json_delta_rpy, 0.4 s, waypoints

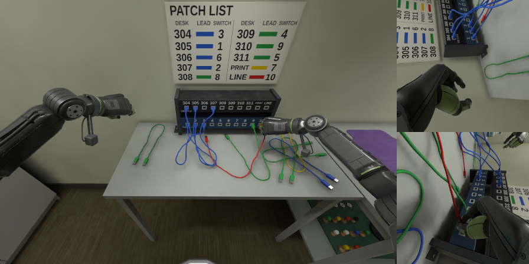R 651 -315 878, 76 0 -65, 0 100 0, 0, tips 16 43 124, 17 50 125, 6 45 63, -10 43 56, -22 42 51. L 594 297 1006, 63 32 -71, -46 89 -1, 15, tips 15 -26 124, 15 -68 125, 7 -43 74, -10 -40 66, -22 -39 59. Base. Head 0 42. Camera 108 -1 1350, 75 0 -67, 0 -100 0

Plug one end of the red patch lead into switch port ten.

{"right": {"position": {"x": -0.1, "y": 0.4, "z": 2.0}, "rotation": {"roll": 0.0, "pitch": -0.2, "yaw": 0.1}, "thumb": {"thumb_x": -1.0, "thumb_y": -8.1, "thumb_z": 0.4}, "index": {"index_x": -1.5, "index_y": 8.1, "index_z": 0.3}, "middle": {"middle_x": 0.0, "middle_y": -0.5, "middle_z": 8.8}, "ring": {"ring_x": 0.0, "ring_y": -1.7, "ring_z": 7.8}, "little": {"little_x": 1.0, "little_y": -2.6, "little_z": 6.6}}, "left": {"position": {"x": -0.2, "y": 0.1, "z": 0.1}, "rotation": {"roll": -0.1, "pitch": 0.0, "yaw": 0.0}, "thumb": {"thumb_x": 0.2, "thumb_y": 0.1, "thumb_z": -0.4}, "index": {"index_x": -0.4, "index_y": 0.6, "index_z": -0.2}, "middle": {"middle_x": 0.0, "middle_y": -0.2, "middle_z": -0.4}, "ring": {"ring_x": 0.0, "ring_y": 0.1, "ring_z": 0.0}, "little": {"little_x": 0.5, "little_y": 0.1, "little_z": -0.8}}}
